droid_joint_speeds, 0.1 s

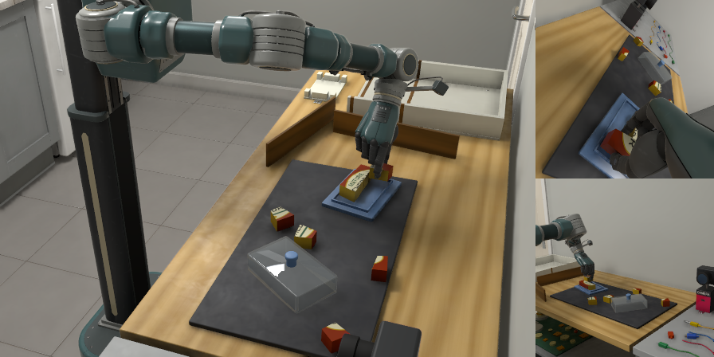R joints 93 -1 -116 58 -89 102 -28, 591 -4 60, -1 1 -100, -9 -100 0, 16, tips 16 24 124, 15 64 126, 7 45 62, -10 43 56, -22 42 51. Torso joints 661. Base. Camera 756 -1197 758, -28 80 -52, 94 33 0

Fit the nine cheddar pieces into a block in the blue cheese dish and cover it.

[-0.06, -0.02, -0.02, -0.06, -0.03, -0.04, -0.02, 0.99, 0.000, 0.000, 0.000, 0.000, 0.000, 0.000, 0.000, 0.000, 0.000, 0.000, 0.000, 0.000, 0.000, 0.000, 0.000, 0.000, 0.000, 0.000, 0.00]
